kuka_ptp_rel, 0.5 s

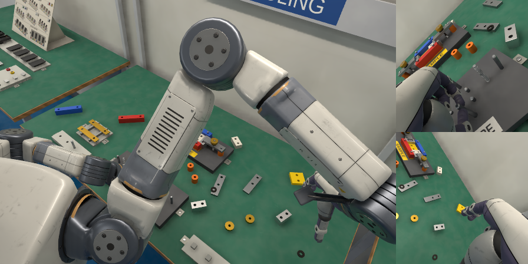R joints 143 19 76 109 -107 -93 -131, 193 -595 325, 0 0 -100, 100 0 0, 96, tips 15 -12 123, 23 106 124, 6 106 125, -10 40 66, -21 39 60. L joints 59 7 -90 118 22 -84 66, 355 -152 53, 6 -6 -100, -75 66 -8, 0, tips 18 -35 106, 19 -54 108, 7 -44 63, -10 -43 55, -22 -42 51. Torso joints 664. Base. Camera -131 -368 832, 71 6 -70, 13 -99 4

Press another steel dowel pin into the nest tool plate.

L: PTP_REL {A1 1.32, A2 -1.08, A3 1.91, A4 0.81, A5 3.13, A6 -2.84, A7 -0.55}
L: GRIP(22.8)
L: SET_thumb({thumb_x -0.3, thumb_y 15.2, thumb_z 0.1})
L: SET_index({index_x -2.5, index_y -19.9, index_z -0.1})
L: SET_middle({middle_x 0.0, middle_y 1.4, middle_z 7.6})
L: SET_ring({ring_x 0.2, ring_y 1.6, ring_z 5.7})
L: SET_little({little_x 0.4, little_y 2.8, little_z 5.2})
